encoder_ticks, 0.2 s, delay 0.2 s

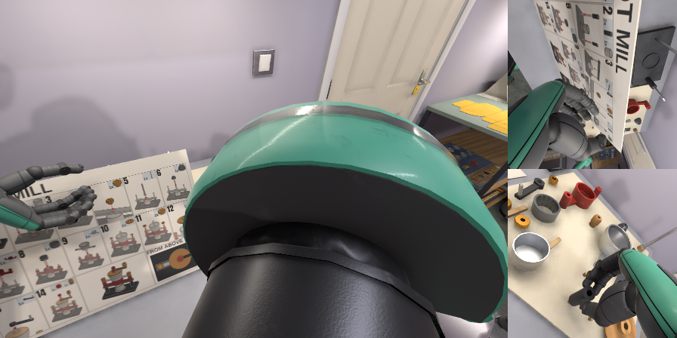R joints -57 -6 78 124 74 -62 -28, 4 -567 85, 0 0 -100, 81 -59 0, 13, tips 16 31 124, 24 60 125, 5 57 125, -10 43 56, -22 41 51. L joints 82 -4 -75 66 103 -68 140, 419 -286 283, -27 -95 -17, 1 -18 98, 30, tips 15 -24 124, 21 -69 126, 4 -69 125, -12 -70 122, -28 -72 109. Torso joints 337. Base. Head -73 38. Camera 43 -83 566, 20 -76 -62, -96 -29 4
1398,1978,2941,3456,2886,1344,1724,13,16,31,124,24,60,125,5,57,125,-10,43,56,-22,41,51,2978,2001,1196,2800,3222,1276,3639,30,15,-24,124,21,-69,126,4,-69,125,-12,-70,122,-28,-72,109,337,0,0,2048,1214,2478

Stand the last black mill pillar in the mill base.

1369,2017,2954,3520,2878,1323,1825,0,17,43,120,23,53,123,5,51,122,-10,44,56,-21,41,51,2978,2001,1196,2798,3222,1276,3638,30,15,-24,124,21,-68,125,4,-69,125,-12,-70,122,-27,-72,109,336,0,0,2048,1215,2479
